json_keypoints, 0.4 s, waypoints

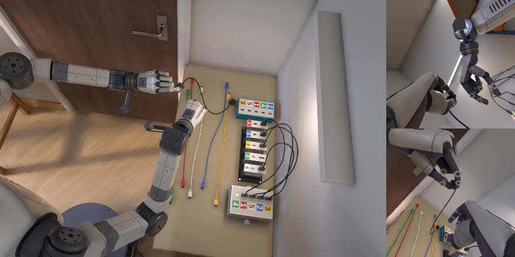R 646 -275 1044, 44 -6 -90, 89 20 42, 14, tips 15 26 125, 15 67 125, 7 44 74, -10 40 66, -22 39 59. L 661 -195 1121, 56 -79 -25, 31 48 -82, 0, tips 15 -40 124, 16 -60 125, 7 -45 63, -10 -43 56, -22 -42 51. Base. Camera 207 -480 2000, 37 17 -91, 50 -86 4
{"right": {"points": [594.0, -267.7, 1152.1, 631.0, -278.4, 1037.1, 661.5, -271.4, 1051.4], "thumb": [14.8, 26.2, 124.6], "index": [15.0, 67.3, 125.5], "middle": [6.7, 43.8, 73.6], "ring": [-9.7, 40.2, 65.9], "little": [-21.5, 39.0, 59.5]}, "left": {"points": [593.9, -100.4, 1151.2, 664.3, -190.2, 1112.8, 658.2, -199.8, 1129.3], "thumb": [15.1, -39.9, 124.0], "index": [15.7, -59.5, 124.7], "middle": [6.8, -44.7, 62.7], "ring": [-10.2, -43.1, 56.0], "little": [-21.8, -41.8, 50.9]}, "base": [0.0, 0.0, 0.000]}

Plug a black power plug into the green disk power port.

{"right": {"points": [585.9, -234.5, 1107.4, 621.7, -262.2, 995.0, 652.9, -257.0, 1008.9], "thumb": [14.7, 26.5, 124.6], "index": [15.1, 67.5, 125.9], "middle": [6.6, 43.9, 73.6], "ring": [-9.8, 40.1, 65.9], "little": [-21.4, 38.8, 59.3]}, "left": {"points": [617.7, -100.5, 1211.8, 674.1, -201.3, 1177.8, 673.4, -206.2, 1197.2], "thumb": [15.9, -47.7, 121.7], "index": [16.8, -51.9, 122.4], "middle": [6.7, -44.8, 63.0], "ring": [-10.7, -42.6, 55.6], "little": [-20.9, -40.9, 51.5]}, "base": [0.0, -0.1, 0.000]}
